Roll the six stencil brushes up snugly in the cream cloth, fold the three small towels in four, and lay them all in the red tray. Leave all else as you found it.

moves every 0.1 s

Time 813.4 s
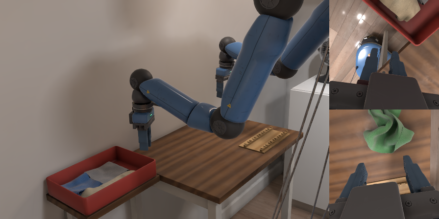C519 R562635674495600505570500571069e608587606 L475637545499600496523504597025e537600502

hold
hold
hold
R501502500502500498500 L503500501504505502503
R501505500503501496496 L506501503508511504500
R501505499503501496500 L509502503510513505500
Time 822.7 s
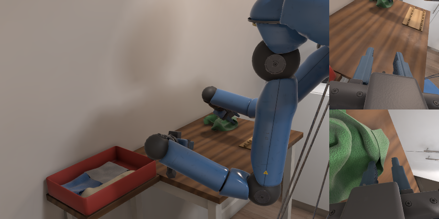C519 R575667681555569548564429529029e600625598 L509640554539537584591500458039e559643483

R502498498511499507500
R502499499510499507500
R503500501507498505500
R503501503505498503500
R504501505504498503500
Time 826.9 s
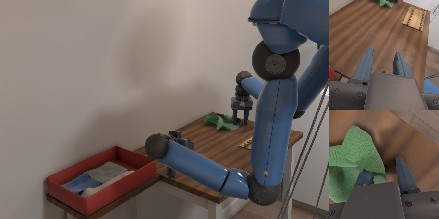C519 R581675684495599513600505500043e618628605 L509640554539537584591500458039e559643483

hold
R499500500500500500493
R498500500
R497500500500500500487
R497500500
R497500500500500500494
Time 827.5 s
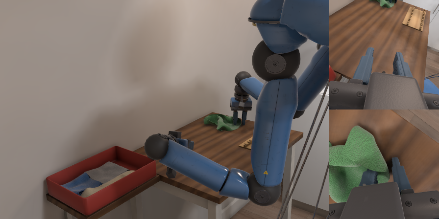C519 R580675684495599513600505500030e617628605 L509640554539537584591500458039e559643483

R497500500
R497500500500500500494
R497500500
R497501500500500500494
R497501500
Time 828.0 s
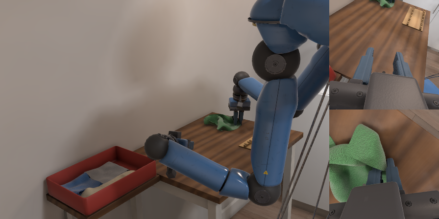C519 R578676684495599513600505500012e616627605 L509640554539537584591500458039e559643483

R497501500500500500496
R497501500
R497501500500501500495
R497501500
hold
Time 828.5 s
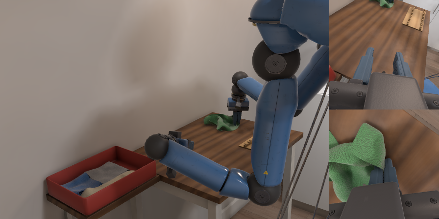C519 R577676684495599513600505499006e615627606 L509640554539537584591500458039e559643483

hold
R499501500
hold
hold
R500502500
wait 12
R500500500
R500498500
R500496499
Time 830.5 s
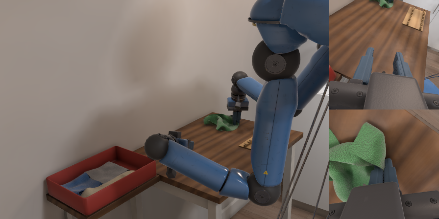C519 R576675684495599513600505500006e615627606 L509640554539537584591500458039e559644483

R499493498
R499490497
R499486496
R498483495
R497481494
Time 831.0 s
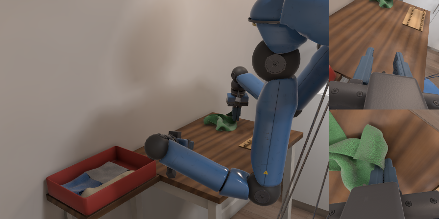C519 R576669682495599513600505500006e615627605 L509640554539537584591500458039e559643483

R497479493
R497477493
R497478493
R498486496
hold
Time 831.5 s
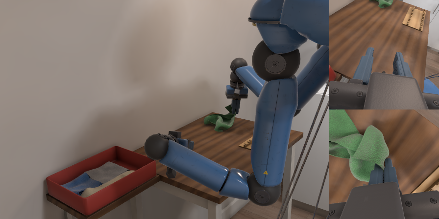C519 R574658679495599513600505500006e614627605 L509640554539537584591500458039e559643483

hold
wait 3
R500499500 L500499500
R500496500e500496500 L500495500e500496500
R500490500e500490500 L500490500e500490500
R500485499e500485500 L500485500e500484500
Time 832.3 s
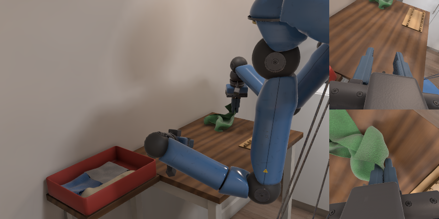C519 R574656679495599513600505500006e613624605 L509638554539537584591500458039e559641483

R500480499e500481500 L501481500e500481500
R500476500e500479501 L501476500e499480500
R500475500e500479502 L500475500e499480500
R501478500e500480501 L500478500e499480500
R501480500e500480500 L500480500e500480500
